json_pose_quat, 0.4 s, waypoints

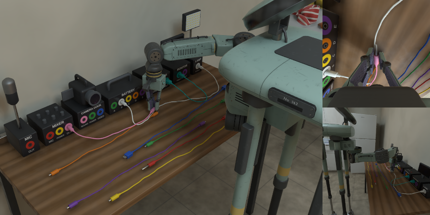R 655 19 38, 0 0 -100, -93 -38 0, 13. Base. Camera -337 893 905, 61 -57 -55, -68 -74 0
{"arm": {"position": [0.655, 0.019, 0.038], "rotation": [0.001, -0.830, 0.558, 0.000], "gripper": 0.013}, "base": [0.000, 0.000, 0.000]}

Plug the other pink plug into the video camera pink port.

{"arm": {"position": [0.609, 0.016, 0.037], "rotation": [0.000, -0.830, 0.558, 0.001], "gripper": 0.000}}
